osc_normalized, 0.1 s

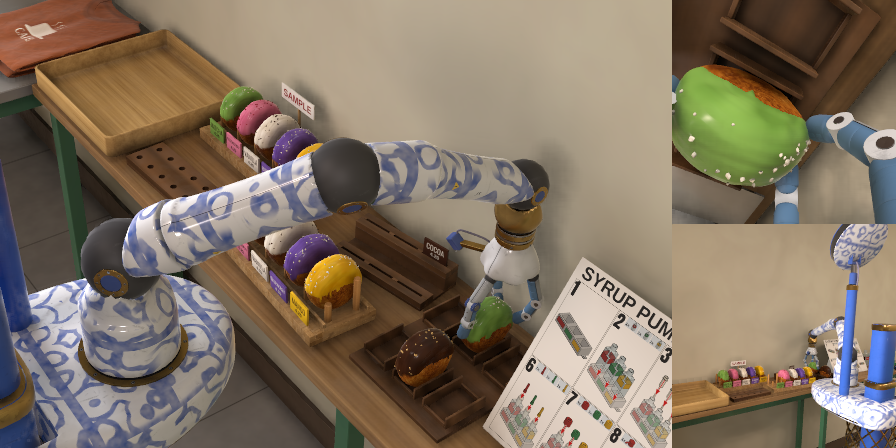R 595 -227 67, 0 0 -100, 100 1 0, 72, tips 0 -82 145, 20 14 147, -20 14 147. Base. Camera -367 -1026 1170, 49 63 -61, 81 -59 3

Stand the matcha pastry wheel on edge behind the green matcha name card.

[0.000, 0.000, 0.047, 0.000, 0.000, 0.000, 0.21, 0.000, 0.000, 0.000, 0.000, 0.000, 0.000, 0.000, 0.000, 0.000, 0.000, 0.000, 0.000]
